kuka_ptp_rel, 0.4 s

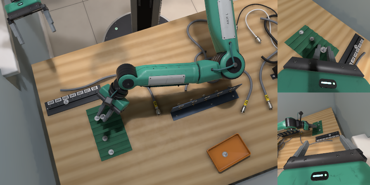R joints 27 103 -27 142 74 -23 -145, 470 -290 248, 70 50 -50, 51 -85 -14, 110. L joints 66 24 -77 100 -143 63 50, 672 -25 67, 61 -36 -71, -49 -87 3, 21. Torso joints 619. Camera 842 155 1037, -29 -6 -96, -21 98 0

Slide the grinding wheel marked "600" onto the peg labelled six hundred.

R: PTP_REL {A1 0.02, A2 -0.06, A3 0.21, A4 0.05, A5 0.07, A6 -0.22, A7 0.06}
L: PTP_REL {A1 2.60, A2 -8.39, A3 0.14, A4 -5.66, A5 4.96, A6 -2.12, A7 -4.23}
L: GRIP(17.2)
